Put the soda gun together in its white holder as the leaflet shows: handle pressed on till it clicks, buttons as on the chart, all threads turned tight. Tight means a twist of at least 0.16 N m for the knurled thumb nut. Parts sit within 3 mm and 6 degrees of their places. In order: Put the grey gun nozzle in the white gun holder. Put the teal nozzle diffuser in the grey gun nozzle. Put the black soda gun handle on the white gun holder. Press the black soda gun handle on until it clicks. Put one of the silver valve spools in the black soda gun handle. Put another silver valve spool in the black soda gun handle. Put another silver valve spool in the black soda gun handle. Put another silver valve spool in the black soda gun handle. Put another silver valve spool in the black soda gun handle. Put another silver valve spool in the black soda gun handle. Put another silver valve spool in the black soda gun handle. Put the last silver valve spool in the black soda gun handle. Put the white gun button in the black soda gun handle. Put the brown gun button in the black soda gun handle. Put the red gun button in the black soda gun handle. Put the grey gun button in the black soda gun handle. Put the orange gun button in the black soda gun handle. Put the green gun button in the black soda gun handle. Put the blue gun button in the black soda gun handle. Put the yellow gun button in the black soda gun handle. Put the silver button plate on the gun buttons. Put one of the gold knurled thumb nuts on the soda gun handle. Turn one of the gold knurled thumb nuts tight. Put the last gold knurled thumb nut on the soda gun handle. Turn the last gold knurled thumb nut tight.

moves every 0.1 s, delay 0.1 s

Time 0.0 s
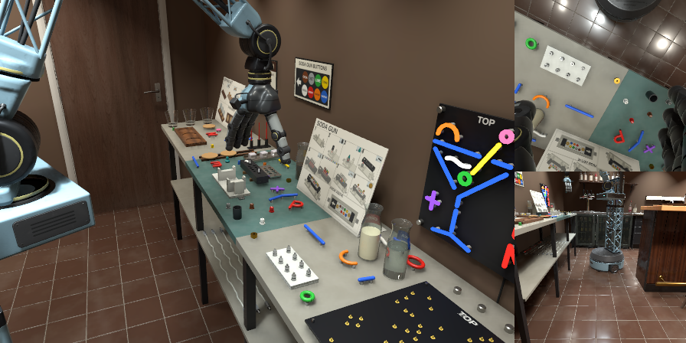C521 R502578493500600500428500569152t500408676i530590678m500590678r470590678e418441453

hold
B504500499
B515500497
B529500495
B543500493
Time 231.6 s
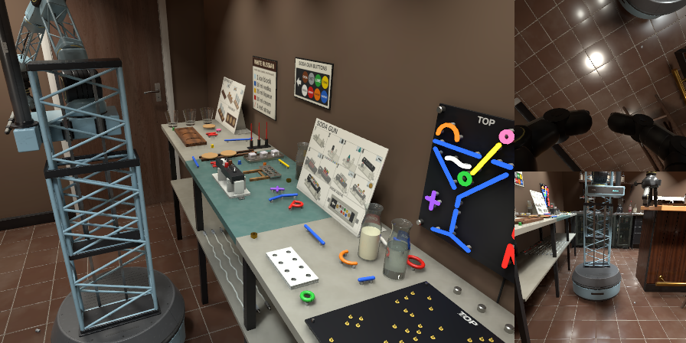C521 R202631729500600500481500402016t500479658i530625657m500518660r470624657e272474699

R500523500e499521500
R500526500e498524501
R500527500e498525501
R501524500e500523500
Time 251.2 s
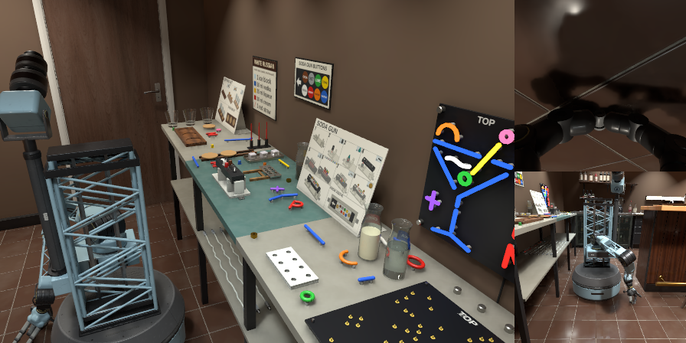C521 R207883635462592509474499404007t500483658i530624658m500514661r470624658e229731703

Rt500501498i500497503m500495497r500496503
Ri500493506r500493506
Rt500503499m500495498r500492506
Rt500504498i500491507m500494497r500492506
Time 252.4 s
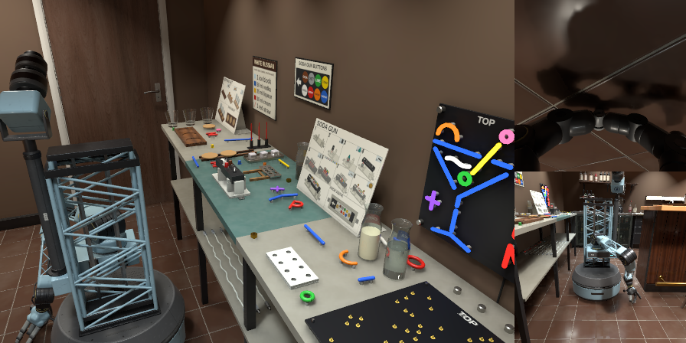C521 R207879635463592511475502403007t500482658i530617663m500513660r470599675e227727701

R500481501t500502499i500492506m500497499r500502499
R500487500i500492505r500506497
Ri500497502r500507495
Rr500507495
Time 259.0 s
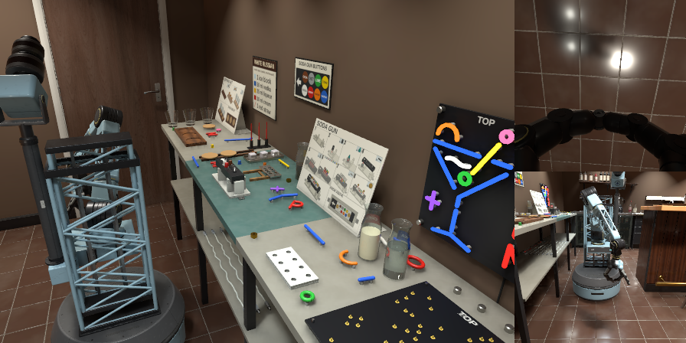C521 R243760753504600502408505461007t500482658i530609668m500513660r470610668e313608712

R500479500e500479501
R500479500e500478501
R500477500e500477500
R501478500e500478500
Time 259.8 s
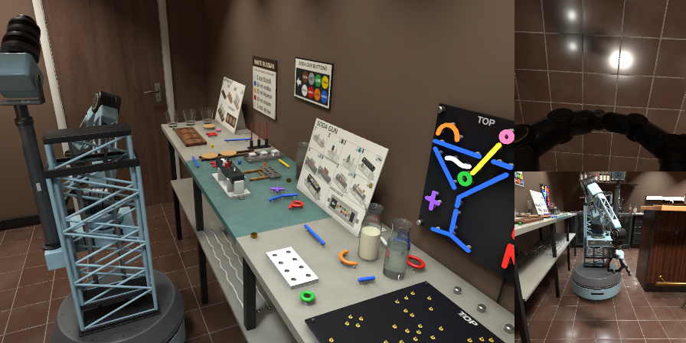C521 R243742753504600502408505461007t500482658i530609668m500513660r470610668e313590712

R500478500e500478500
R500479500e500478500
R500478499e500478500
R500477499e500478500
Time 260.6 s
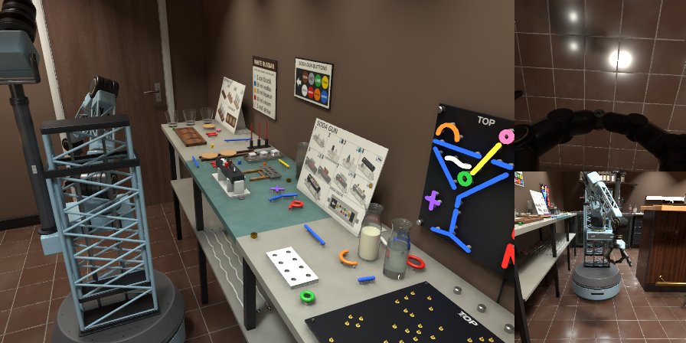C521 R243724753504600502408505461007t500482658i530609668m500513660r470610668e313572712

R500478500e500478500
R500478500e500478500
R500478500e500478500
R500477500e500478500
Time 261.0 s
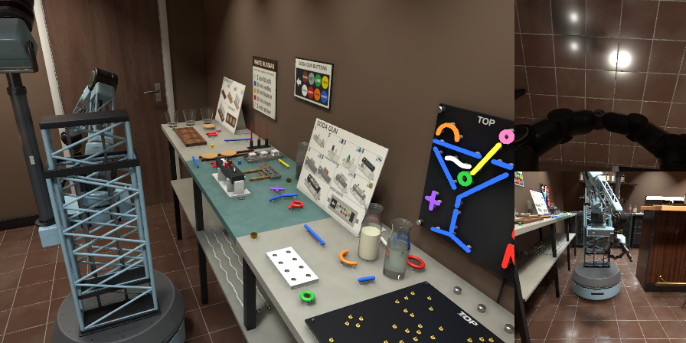C521 R243714753504600502408505461007t500482658i530609668m500513660r470610668e313563712

R500479500e500479501
R500478500e500478500
R500478500e500478500
R500478500e500478500
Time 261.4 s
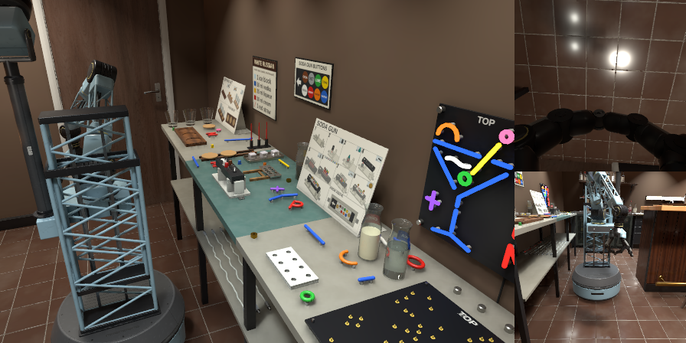C521 R243705753504600502408505461007t500482658i530609668m500513660r470610668e313554712

R501479500e500478500
R501478500e500478500
R500477500e500477500
R500477500e500477500
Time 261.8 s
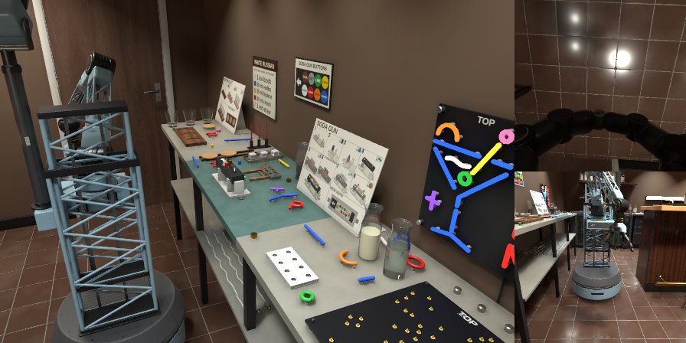C521 R243696753504600502408505461007t500482658i530609668m500513660r470610668e313545712

R500478500e500478500
R500478500e500479500
R500478500e500479500
R500479500e500479500
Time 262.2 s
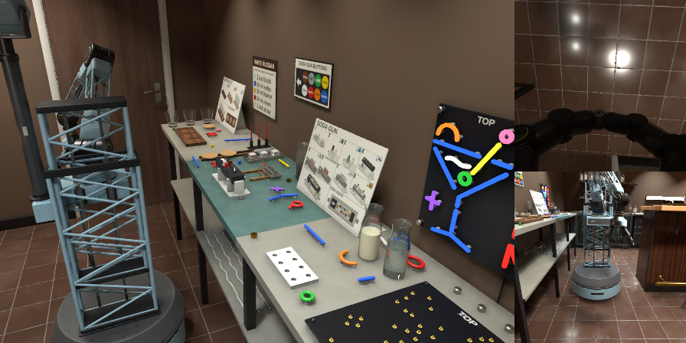C521 R243687753504600502408505461007t500482658i530609668m500513660r470610668e313536712

R500480500e499479501
R500483500e498480502
R500486500e498483503
R500490500e499489502
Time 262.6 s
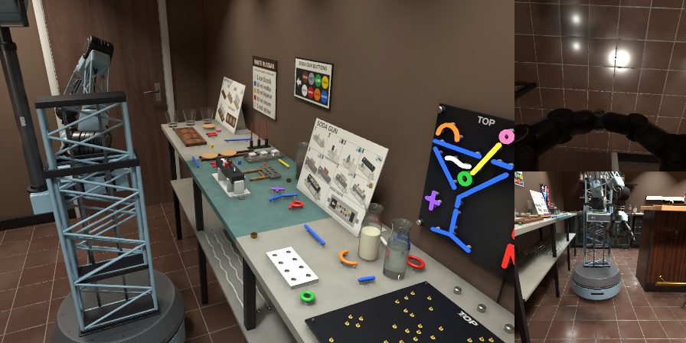C521 R243679753504600502408505461007t500482658i530609668m500513660r470610668e312528712

R500493500e500493500
hold
hold
hold
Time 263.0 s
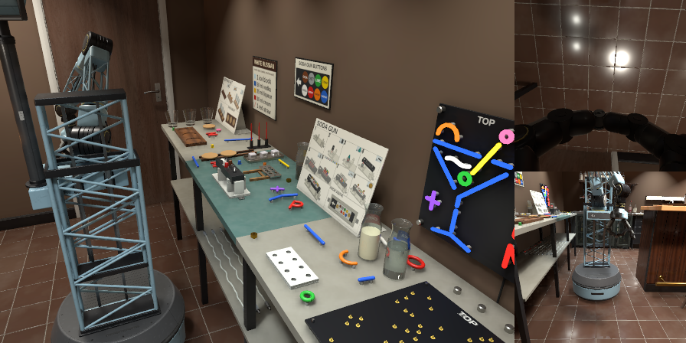C521 R243677753504600502408505461007t500482658i530609668m500513660r470610668e312526713

R500498500
R500495500e500496500
R500491500e500491500
R500486500e500485501
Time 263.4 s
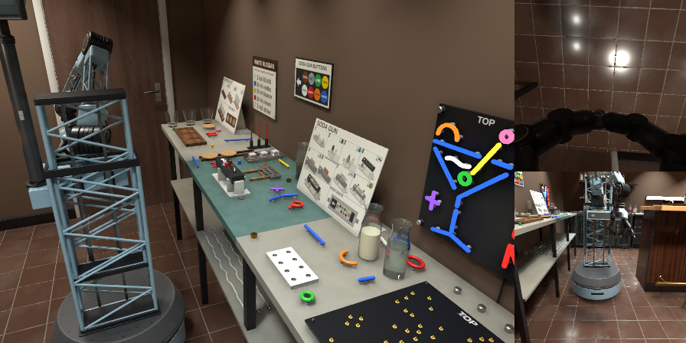C521 R243675753504600502408505461007t500482658i530609668m500513660r470610668e312524712

R501481500e500481500
R500476500e501477499
R500472500e502475497
R500473500e501476498
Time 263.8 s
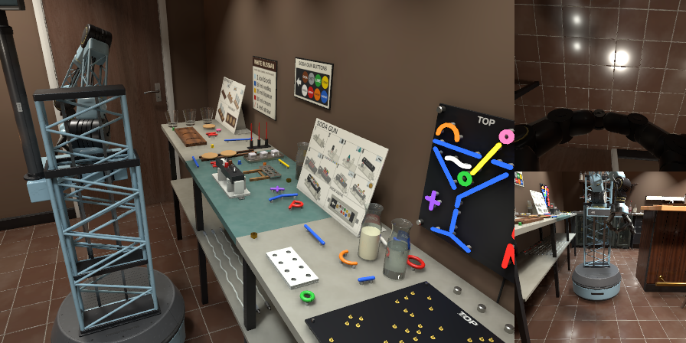C521 R243666753504600502408505461007t500482658i530609668m500513660r470610668e312515712

R500477500e500478499
R500479500e500479500
R500478500e500479500
R500478500e500479500
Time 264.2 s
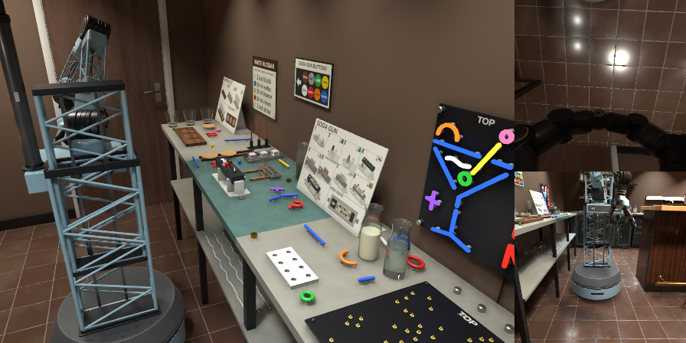C521 R243657753504600502408505461007t500482658i530609668m500513660r470610668e313506712

R500480500e500480501
R500480500e500479501
R501477500e500477500
R500476499e500476499
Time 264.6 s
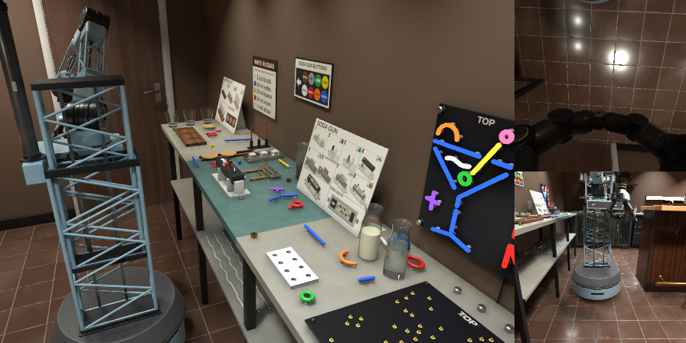C521 R243648753504600502408505461007t500482658i530609668m500513660r470610668e313497712

R500478500e500478500
R500479500e500479500
R500479500e500479501
R500477500e500478500
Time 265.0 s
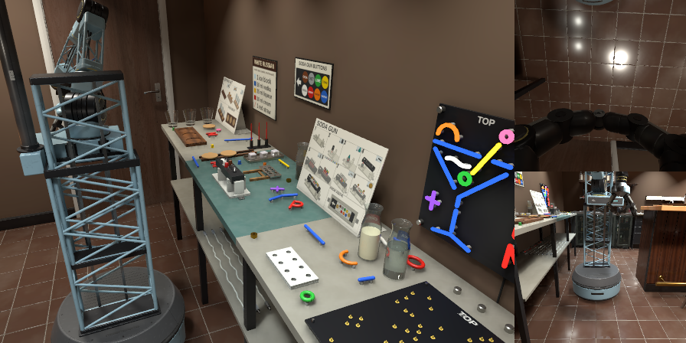C521 R243639753504600502408505461007t500482658i530609668m500513660r470610668e313488712

R500477500e500478500
R500478500e500478500
R500479500e500478500
R500479500e500479500
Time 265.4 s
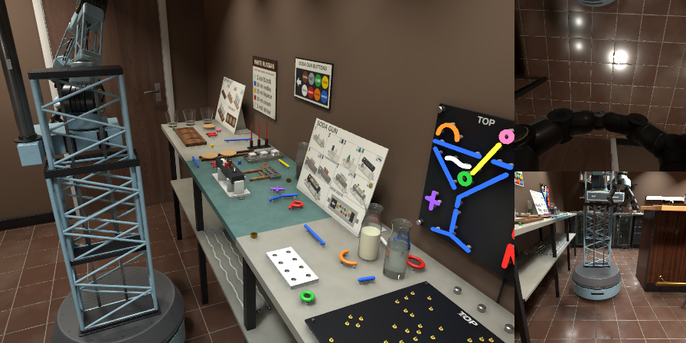C521 R243630753504600502408505461007t500482658i530609668m500513660r470610668e313479712

R500480500e500480500
R501479500e500480500
R500480500e500479501
R500482500e499480502
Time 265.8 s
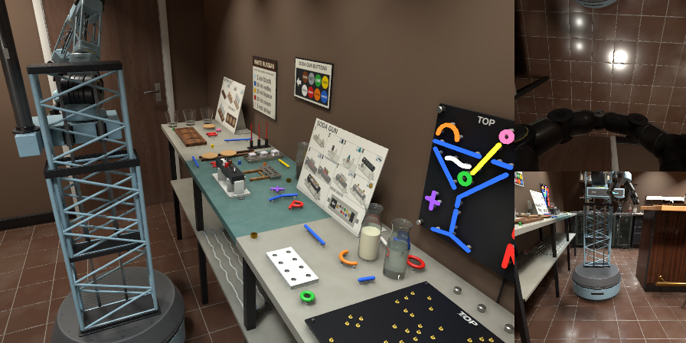C521 R243621753504600502408505461007t500482658i530609668m500513660r470610668e313471712

R500487500e498484503
R500493500e499491502
Re500497500
hold
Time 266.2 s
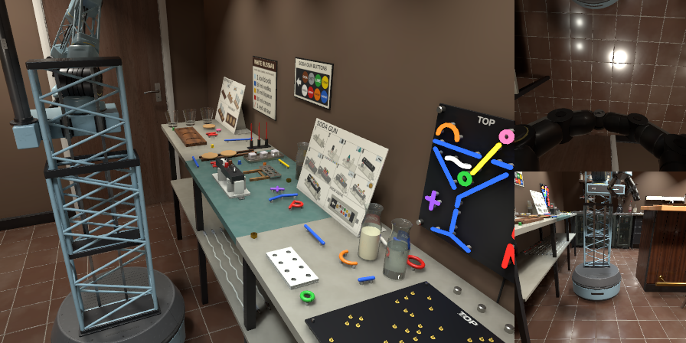C521 R243618753504600502408505461007t500482658i530609668m500513660r470610668e312467713

hold
hold
hold
B500500499
B500500495
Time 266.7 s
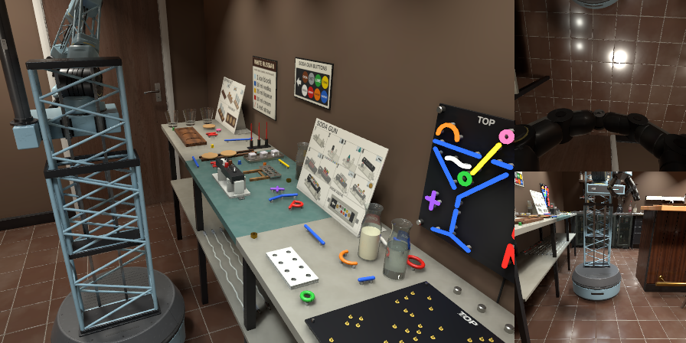C521 R243618753504600502408505461007t500482658i530609668m500513660r470610668e312467712

B500500488
B500500481
B500500473
R501499500 B500500466
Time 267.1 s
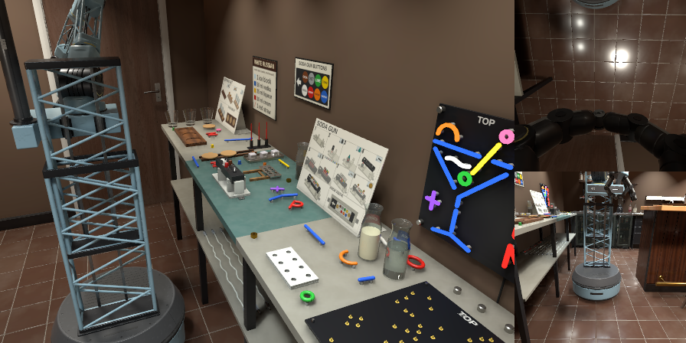C521 R250618757504600502406505466007t500482658i530609668m500513660r470610668e317466713

B500500459
R502500500 B500500453
B500500447
R501500501 B500500442
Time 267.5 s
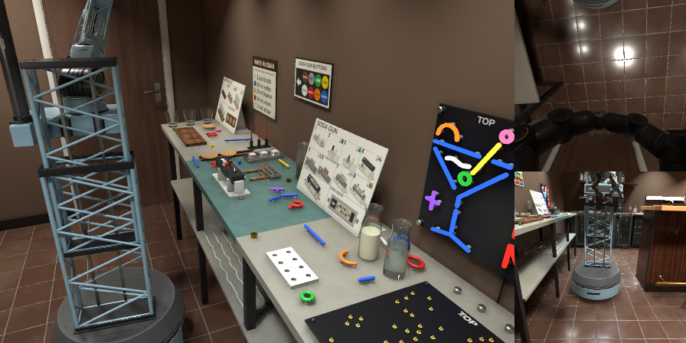C521 R271618767505600501402505478007t500482658i530609668m500513660r470610668e331466714

B500500437
R501499500 B500500432
B500500427
B500500424
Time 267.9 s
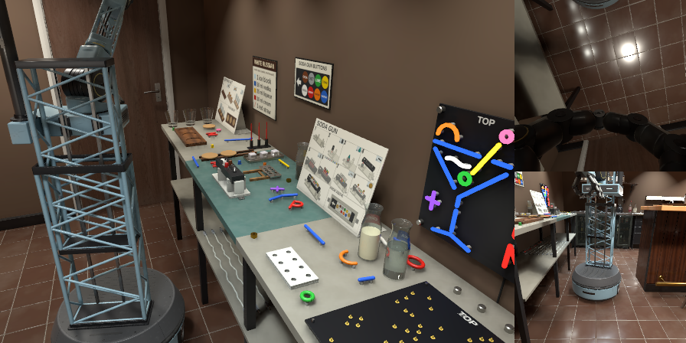C521 R302618776505600500400505498007t500482658i530609668m500513660r470610668e350466713

B500500421
R500500500 B500500419
B500500417
B500500416
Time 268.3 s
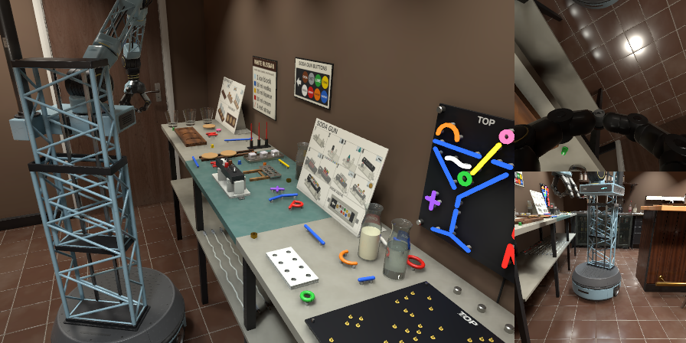C521 R340618779505600499402505520007t500482658i530609668m500513660r470610668e373466706

B500500416
B500500417
B500500417
B500500419
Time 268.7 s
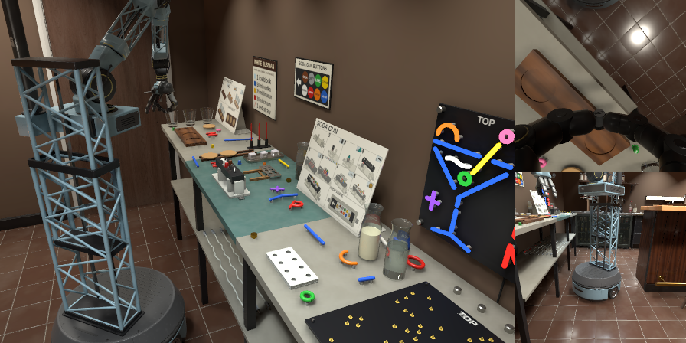C521 R380618772504600498410505543007t500482658i530609668m500513660r470610668e394466693

B500500421
B500500424
B500500427
B500500432
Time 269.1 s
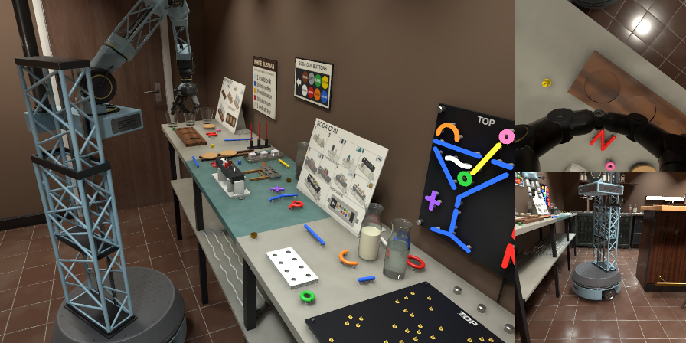C521 R414618758504600497422504562007t500482658i530609668m500513660r470610668e411466678

B500500436
B500500441
B500500447
B500500453
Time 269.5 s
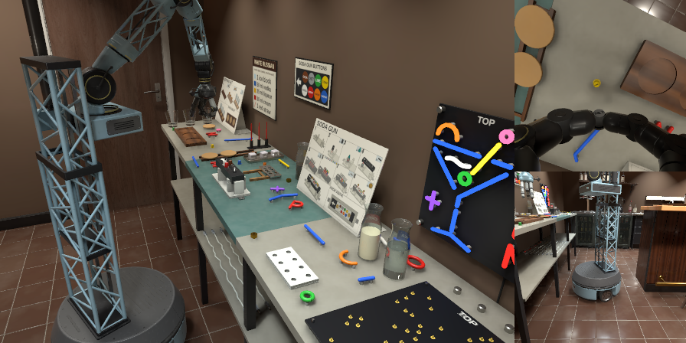C521 R437618741503600497433504574007t500482658i530609668m500513660r470610668e421466663

R499500501 B500500459
B500500466
B500500473
B500500480
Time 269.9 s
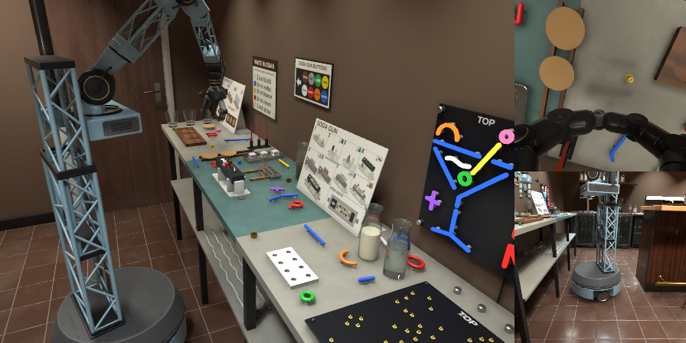C521 R450618730503600496441504581007t500482658i530609668m500513660r470610668e426466654

R499499500 B500500488
R499499501 B500500495
R499500501
hold
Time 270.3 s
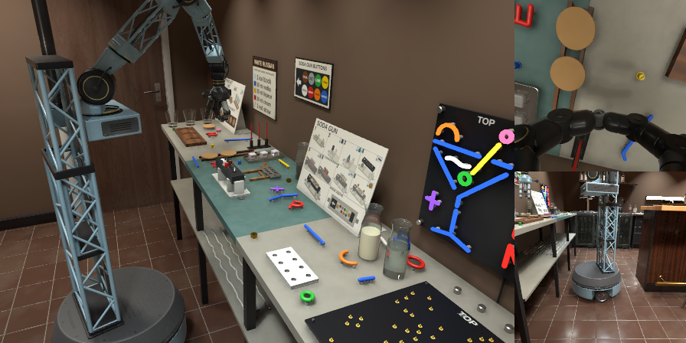C521 R452618728503600496443505582007t500482658i530609668m500513660r470610668e427466652

hold
hold
hold
R492506499497493504500
R485512497495486508500
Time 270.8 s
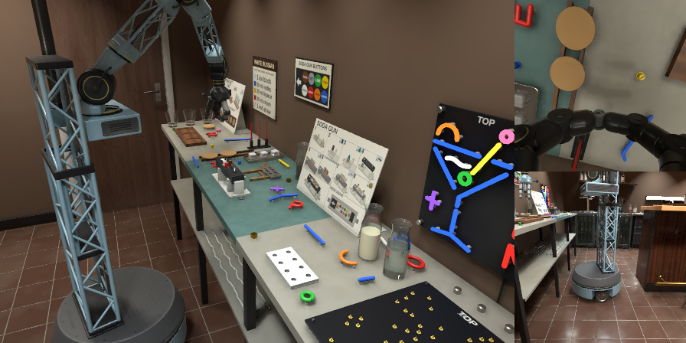C521 R451618728501600495440505580007t500482658i530609668m500513660r470610668e428467652

R483515497493482510500
R484513497492482510500
R483512498491482510500t500503498i500498501m500496498r500498501
R484512498491482509500i500496502r500496503
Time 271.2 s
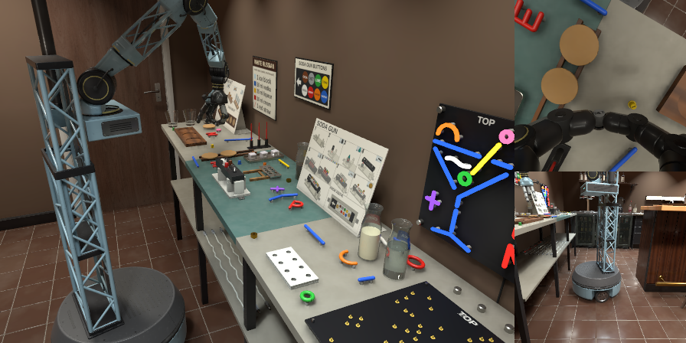C521 R444624726490598483421503561007t500483658i530609669m500513660r470610668e435477655

R485512498490482508500t500504498i500494504m500495498r500494503
R485511499490482507500i500493504r500493504
R485511499489482507500i500492504r500494503
R486511499489482506500t500504498i500493503m500494497r500493504
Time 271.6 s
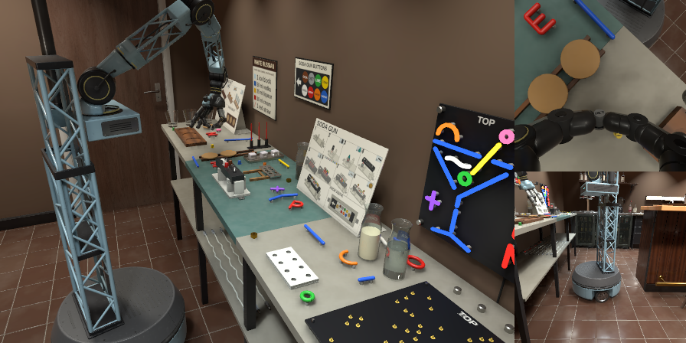C521 R438628725486593466408501539007t500483658i530601673m500513661r470602673e439486663

R486511499488482505500i500494503r500493503
R485511499488481504500e500522530
R485511499488481503500
R486511498488482503500
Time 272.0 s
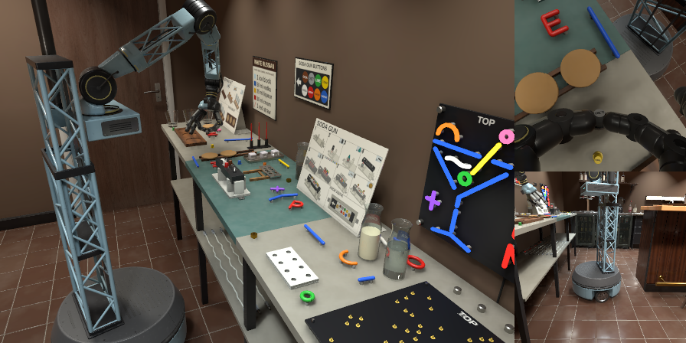C521 R432633724492585448401498513007t500483658i530596676m500513661r470595676e439494675

R485511498487482502500
R484511498487482501500
R484512499487482499500
R484512498487482499500
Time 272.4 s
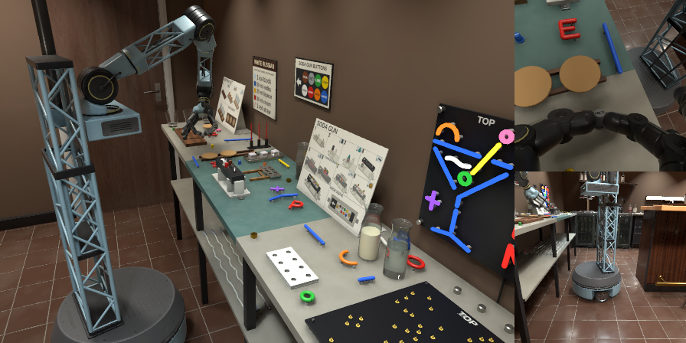C521 R426637723506575434401496487007t500483658i530595676m500513661r470595676e434502689

R484513498487481498500
R483514498488481498500
R483515498488481497500e480524535
R483517497488482496500
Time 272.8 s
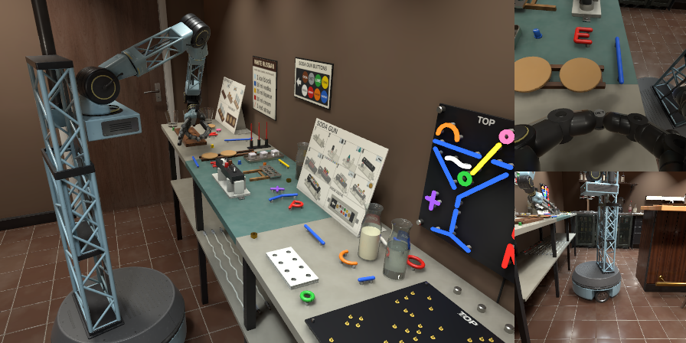C521 R420642722526562426408494462007t500483658i530595676m500513661r470595676e427510703

R484520496488482495500
R485523497489482495500
R488524498493488496500
R493522498
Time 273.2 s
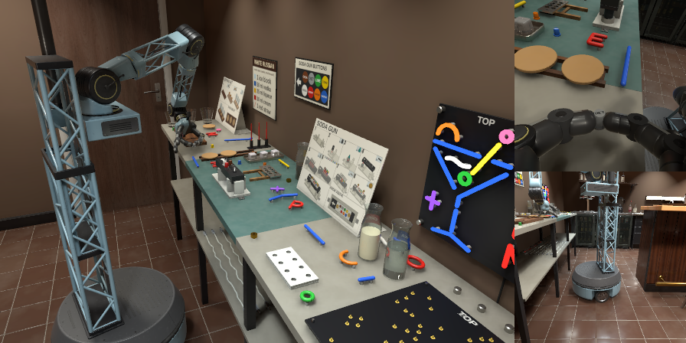C521 R415651721547548426418493443007t500483658i530595676m500513661r470595676e417521717

R498514499i500501500
Ri500502499r500502499
Rt500502499i500505497m500496498r500505498
Ri500508496r500509496
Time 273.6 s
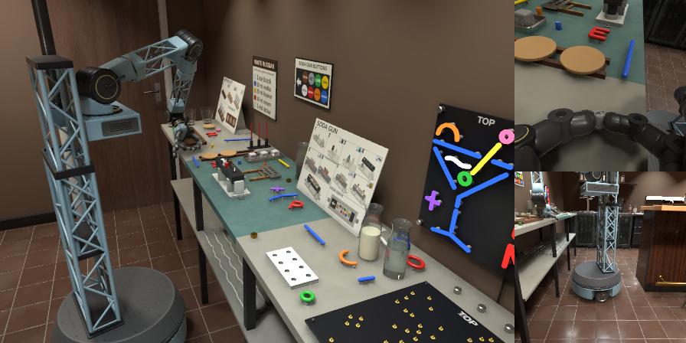C521 R414655720548548426418493443007t500483658i530597675m500513661r470597675e416525718

R500500499i500510495r500510495
Ri500508495r500508495
hold
R501499499i500504498r500504498
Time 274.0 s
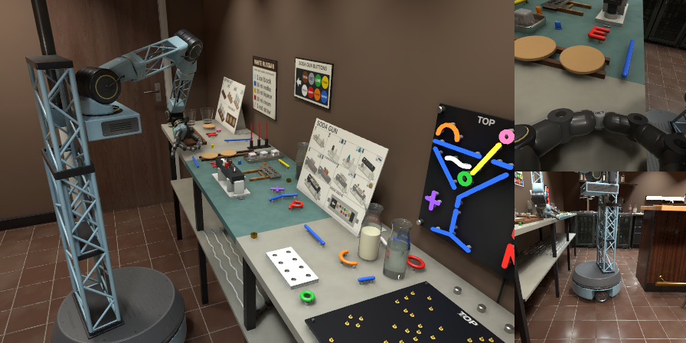C521 R414655720547548426418493443007t500483658i530607670m500513661r470607670e416524718

hold
hold
hold
Ri500501499
R500501499
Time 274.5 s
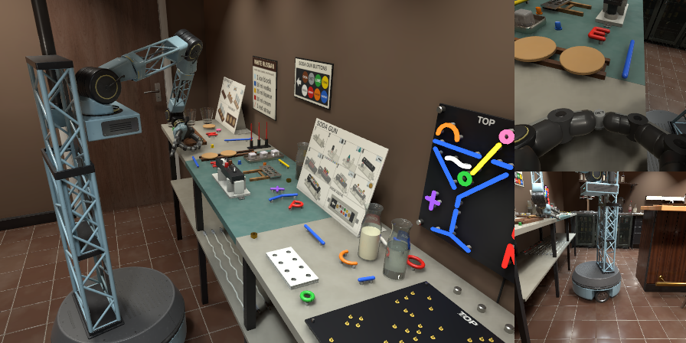C521 R414654720547548426418493443007t500483658i530610669m500513661r470610668e416524718

R500502499
R500503500
R500503500
R500503500
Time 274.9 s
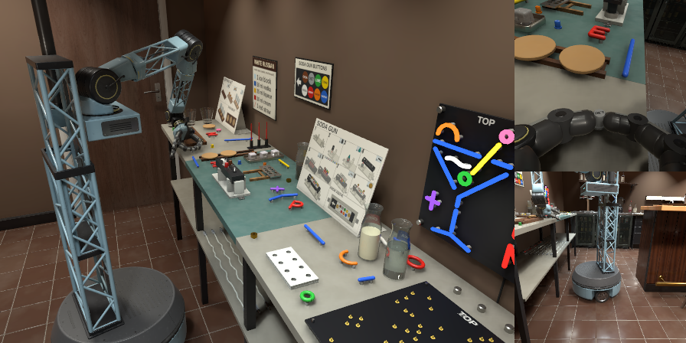C521 R414656720547548426418493443007t500483658i530611668m500513661r470610669e416525718

R500503500
R500503500
R500502500
R500501500
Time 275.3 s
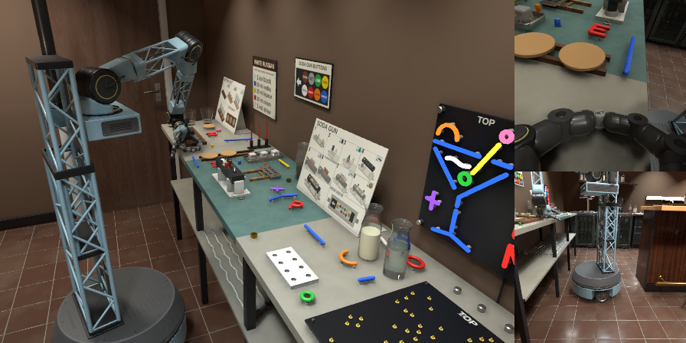C521 R414657720547548426418493443007t500483658i530611668m500513661r470610669e416526719

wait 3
Rt500501499m500498499
Rt500501500m500499500
Rt500499500m500501500
hold
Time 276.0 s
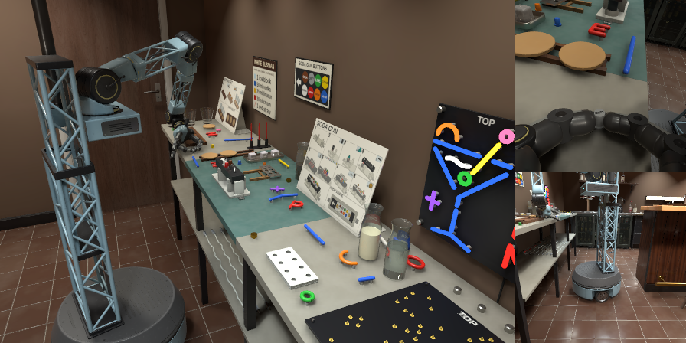C521 R414657720547548426418493443007t500483658i530611668m500513661r470610669e416526719

Rt500498500m500502500
Rt500497500i500502498m500504500r500503498
Rt500494500i500508494m500507500r500508494
Ri500510492r500511492
